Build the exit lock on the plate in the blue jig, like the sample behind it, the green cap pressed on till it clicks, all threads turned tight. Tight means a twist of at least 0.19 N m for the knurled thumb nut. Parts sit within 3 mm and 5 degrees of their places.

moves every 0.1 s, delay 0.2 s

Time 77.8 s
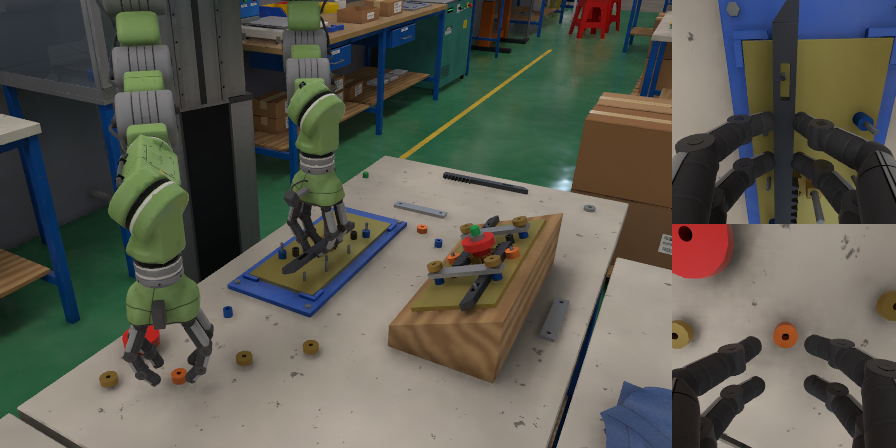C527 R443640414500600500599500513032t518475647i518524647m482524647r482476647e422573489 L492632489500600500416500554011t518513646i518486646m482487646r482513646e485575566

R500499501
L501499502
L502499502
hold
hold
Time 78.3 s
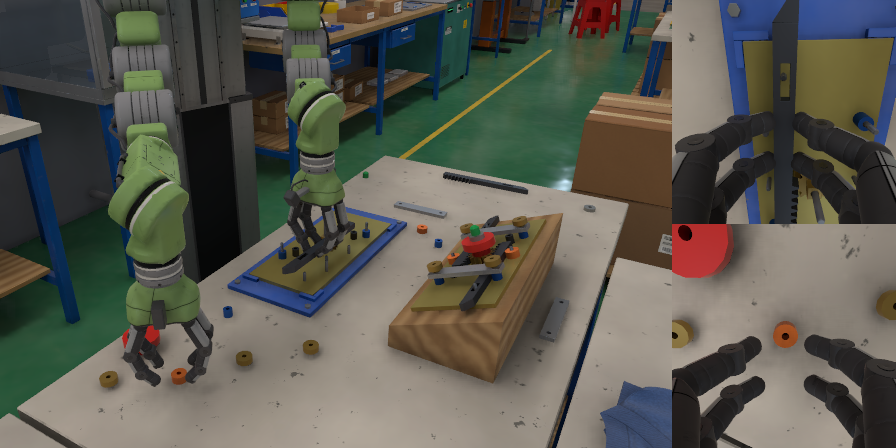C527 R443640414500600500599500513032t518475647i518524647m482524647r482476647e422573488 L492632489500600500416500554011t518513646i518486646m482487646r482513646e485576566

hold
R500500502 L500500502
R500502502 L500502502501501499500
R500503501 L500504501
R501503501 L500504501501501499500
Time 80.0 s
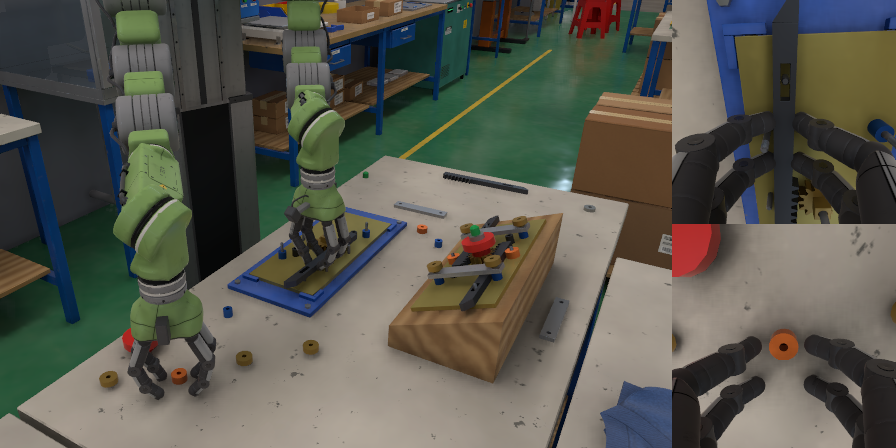C527 R444646414500600501599500514031t518476647i518523647m482523647r482476646e423575488 L493639489501600502417500555011t518513646i518486646m482487646r482513646e485578566

Rt500511495i500483493m500484493r500515494 L500502501500499500500
Rt500514495i500482493m500483493r500517494 L499501502500498500500
Rt500512496m500489496r500511496 L499500503500497500500
L499499503500496500500
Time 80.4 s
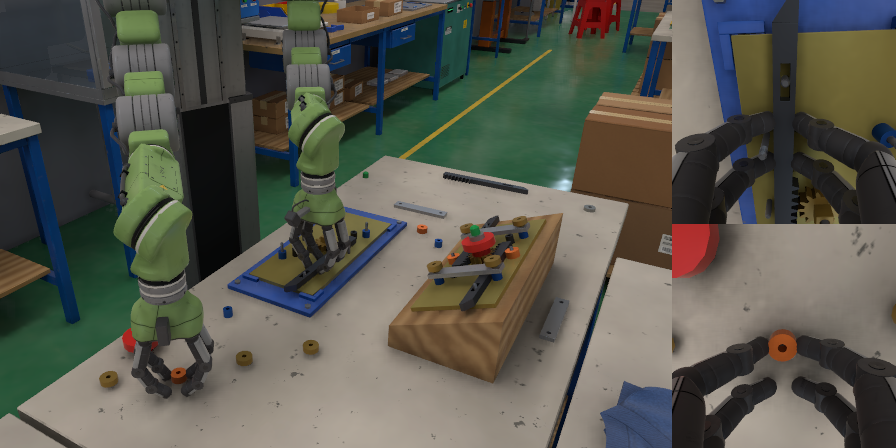C527 R444646414500600500599500514017t518483646i518516646m482511644r482489643e422575488 L493641489501600502416500555011t518513646i518486646m482487646r482513646e485579566

L499500502500497500500t500494497i500508497m500510496r500490496
L499501502t500500501i500501500m500501500r500499500
L499501501500499500500t500501500i500499500m500499500r500501500
Lt500502500i500498500m500499500r500502500
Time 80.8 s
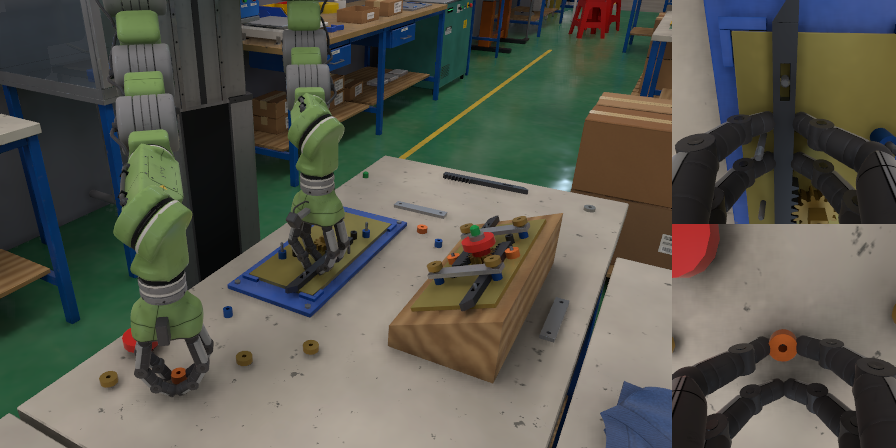C527 R444646414500600500599500514016t518484646i518516646m482506642r482494642e422575488 L492642490501600502414500551011t518513646i518486646m482487646r482513646e485579566

L500501502500500500500t500502500i500498500m500498500r500502500
Lt500503500i500497500m500498500r500503500
Lt500505500i500495500m500495500r500504500
Lt500506500i500494500r500505500
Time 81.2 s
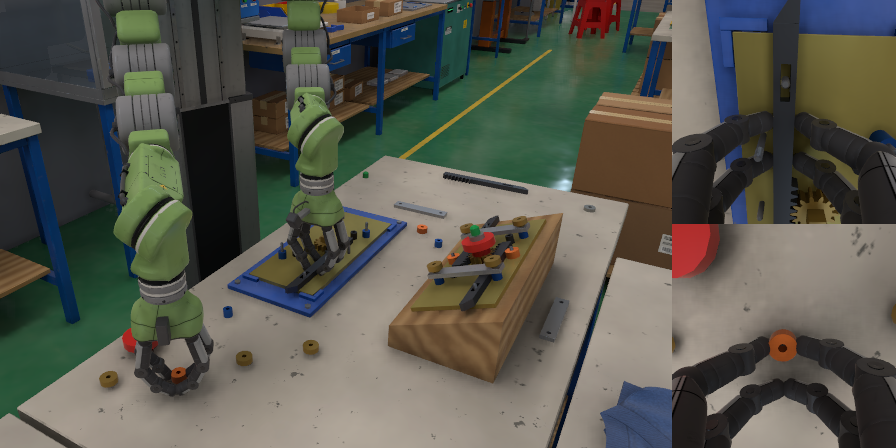C527 R444646414500600500599500514016t518484646i518516646m482506642r482494642e423575488 L492642490501600501413500550015t518515646i518484646m482484647r482515647e485579566

Lt500506501m500495500
R501498502 Li500496501m500496500r500504500
R502498502 Li500497501
Lt500503500m500501500r500501500
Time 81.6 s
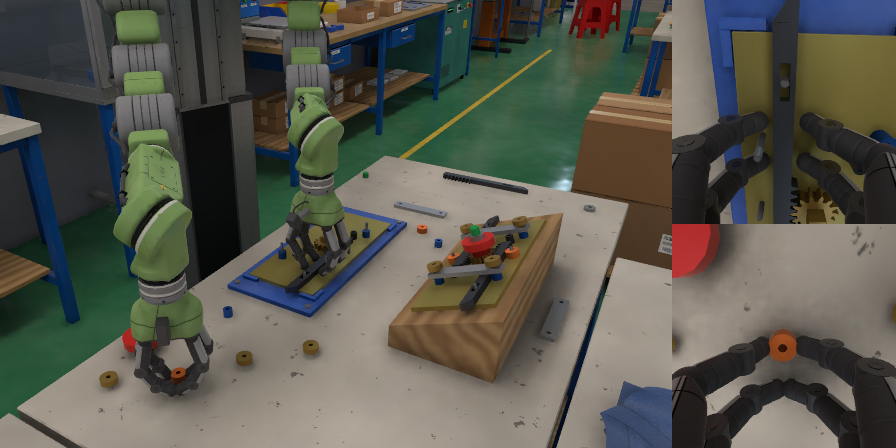C527 R444646414500600500599500514016t518484646i518516646m482506642r482494642e423575488 L492642490501600501414500550025t518520646i518479646m482480647r482519647e485579566

Lt500501500i500499500r500498500
Lt500495499i500506499m500507498r500493498
R500497502 L500499501t500490497i500512496m500512496r500487496
R505490507500498500500 L500488501t500487496i500517494m500516494r500484494
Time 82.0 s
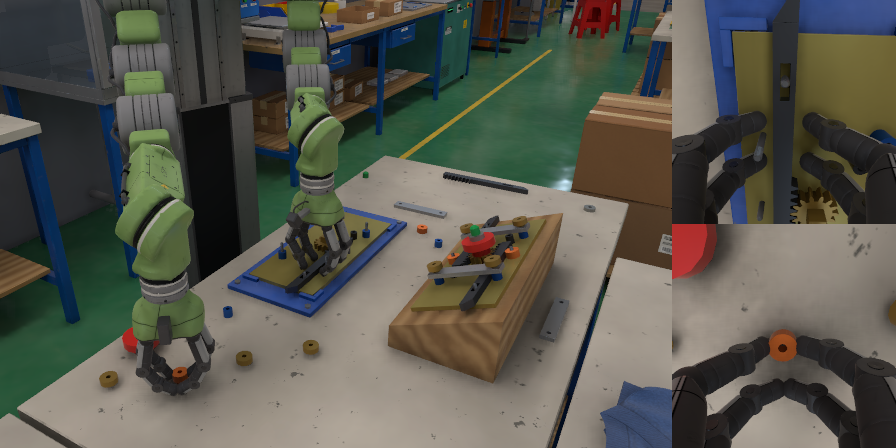C527 R444646414500600500599500514016t518484646i518516646m482506642r482494642e423575488 L492642490501600501414500550028t518522646i518478646m482479647r482521647e485579566

R511482515500496500500 L501472502t500503501i500497501m500496501r500504501
R519480528499492500500 L508461510500504500500t500507503i500492503m500492503r500509503
R522486533500491500500 L514464515500506500500i500490504m500489504r500511504e505493506
R514493521e504503510 L510480511t500503501e504497503
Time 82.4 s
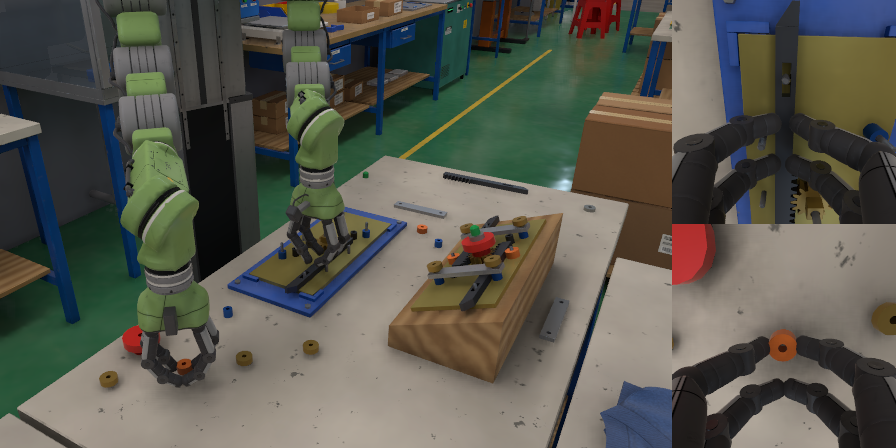C527 R447643417500600500599500517016t518484646i518516646m482506642r482494642e423575491 L492636490501600501414500550006t518512644i518490643m482491643r482509643e485577566

R505498507e502501501 Lm500499500
Re501500498
L500500499
hold
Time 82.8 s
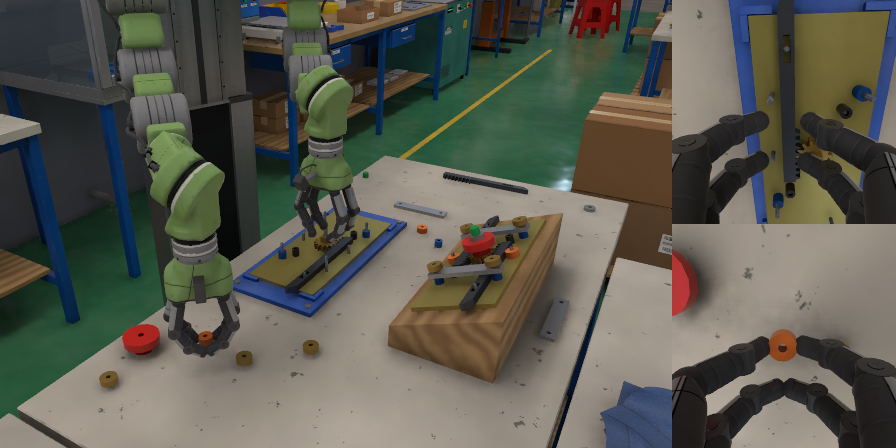C527 R453639426500600500597500525016t518484646i518516646m482506642r482494642e425578498 L496627494501600501416500555024t518520647i518480646m482480647r482520647e486575569

hold
R501497504 L502499504500501500500
R507492511500497500500 L510500511500504500500t500501500i500499500m500499500r500501500
R514487519500494500500 L521502520500508500500
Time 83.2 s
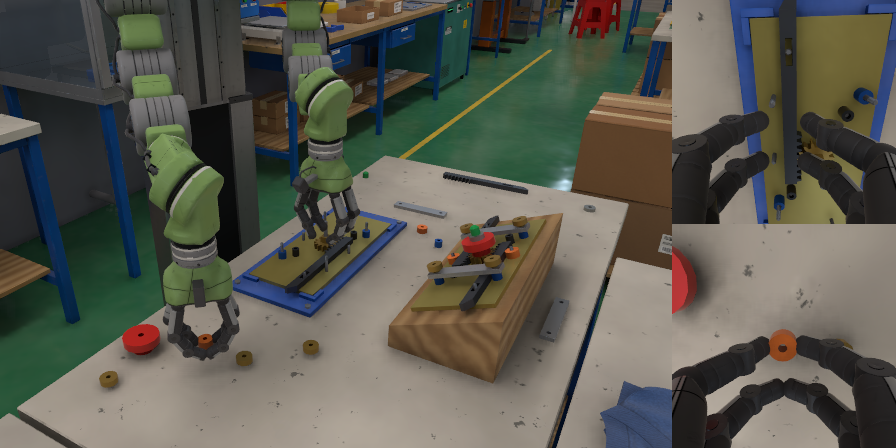C527 R453639425500600500597500525016t518484646i518516646m482506642r482494642e425578497 L496627493501600502416500555024t518520647i518480646m482480646r482520647e486575569

R523488531500491500500 L532503530500513500500
R530491541500489500500 L540504538500517501500
R534492547500487500500 L545504543500518501500
R535493548500486500500 L547505544500519500500e509514526
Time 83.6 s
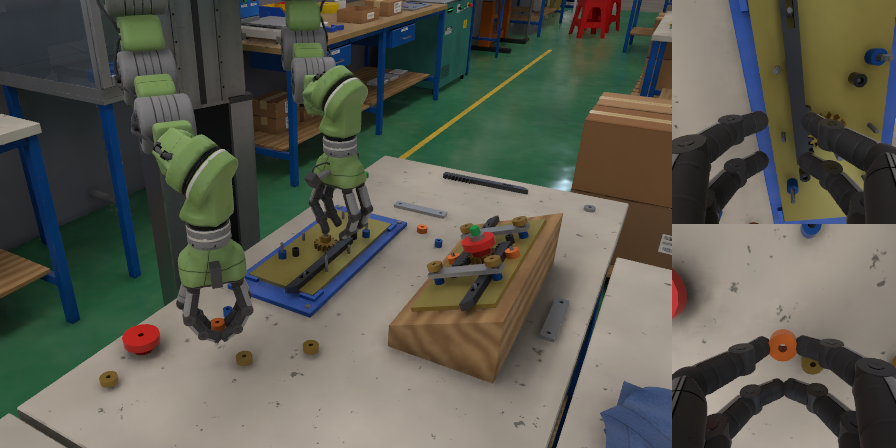C527 R458635433500600500595500532016t518484646i518515646m482506642r482494642e426579503 L504628501501600501423500564025t518521647i518480647m482480646r482520647e488577575

R536494549501485500500 L548505543500519500500e509514523
R536494549501485500500e506500512 L549505543501519500500e509513519
R536493548501486500500e508496521 L549505544501519499500
R536494550500486500500 L548505544501519499500
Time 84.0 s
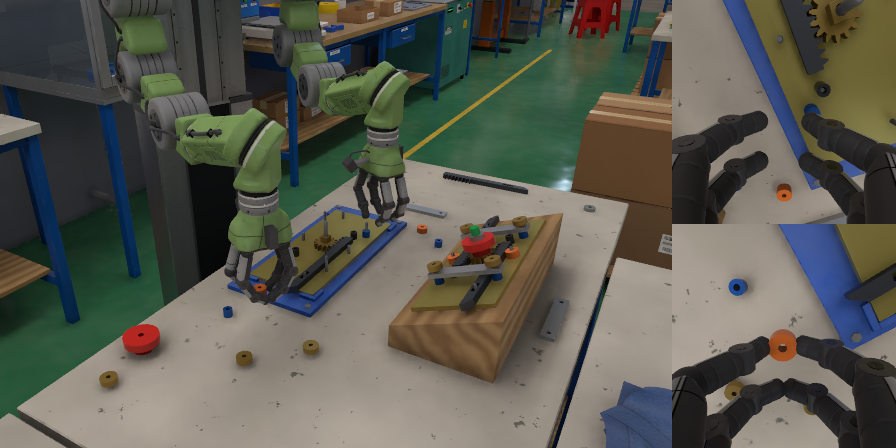C527 R474632453500600500586500551016t518484646i518515646m482506642r482494642e429582515 L525630519500600500445500583026t518521647i518479647m482479646r482521647e492583587

R536494550500485500500 L547504545501518499500
R536495549501485500500 L547504546500518500500
R536498549501486500500 L545504547500518500500
R535502547501486500500 L542505549501518499500
